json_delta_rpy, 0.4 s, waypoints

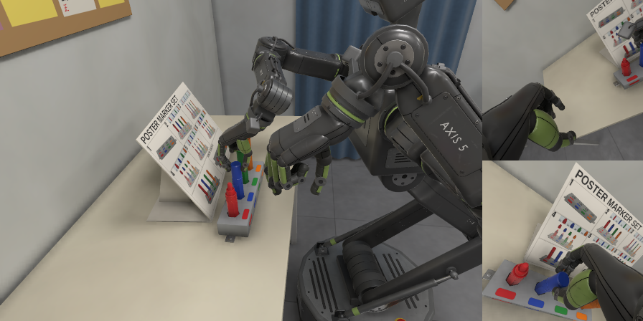R 453 121 144, 2 1 -100, 94 -35 1, 23, tips 14 26 124, 24 64 125, 5 65 125, -10 43 56, -22 41 51. L 340 431 301, 0 0 -100, -100 9 0, 27, tips 15 -17 125, 15 -75 125, 6 -44 74, -10 -41 66, -21 -39 59. Base. Camera 399 817 599, 5 -85 -53, -100 0 -8

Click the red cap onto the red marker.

{"right": {"position": {"x": -0.5, "y": -1.8, "z": 19.9}, "rotation": {"roll": 0.0, "pitch": 0.0, "yaw": 0.1}, "grip": 0.44, "thumb": {"thumb_x": 1.1, "thumb_y": -9.0, "thumb_z": -0.1}, "index": {"index_x": 0.0, "index_y": 11.6, "index_z": -0.1}, "middle": {"middle_x": 1.0, "middle_y": 10.7, "middle_z": -0.1}, "ring": {"ring_x": 0.1, "ring_y": -2.0, "ring_z": 6.0}, "little": {"little_x": 0.0, "little_y": -1.6, "little_z": 5.3}}, "left": {"position": {"x": -0.4, "y": -0.1, "z": 0.1}, "rotation": {"roll": 0.0, "pitch": -0.3, "yaw": 0.0}, "grip": 0.29, "thumb": {"thumb_x": 0.1, "thumb_y": -0.1, "thumb_z": 0.0}, "index": {"index_x": 0.0, "index_y": -0.6, "index_z": -0.1}, "middle": {"middle_x": 0.0, "middle_y": -0.1, "middle_z": 0.2}, "ring": {"ring_x": -0.2, "ring_y": 0.0, "ring_z": -0.3}, "little": {"little_x": -0.5, "little_y": -0.7, "little_z": -0.9}}, "base": {"forward": -0.3, "left": 0.7, "turn_left": 0.0}}
